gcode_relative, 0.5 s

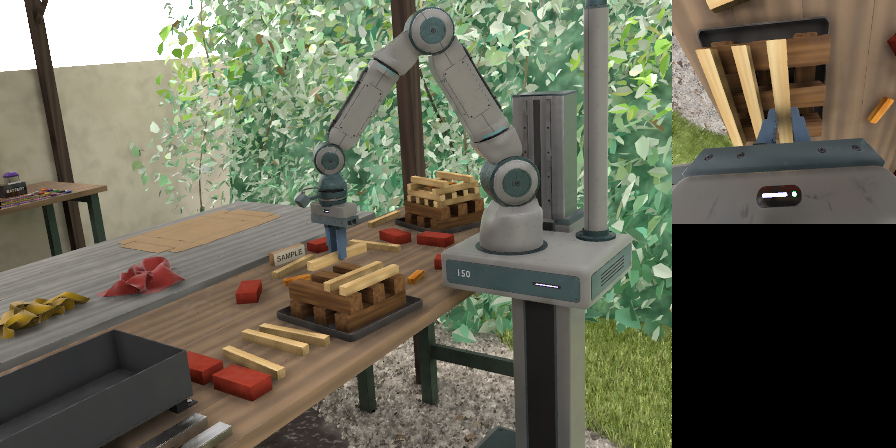R 338 -301 142, -1 -1 -100, -9 -100 1, 19. Base. Camera 1495 692 585, -74 -63 -24, -63 77 -9

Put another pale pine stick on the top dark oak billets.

G91 G1 X2.3 Y2.9 Z-6.7 A0.0 B0.0 C0.0 S12.0
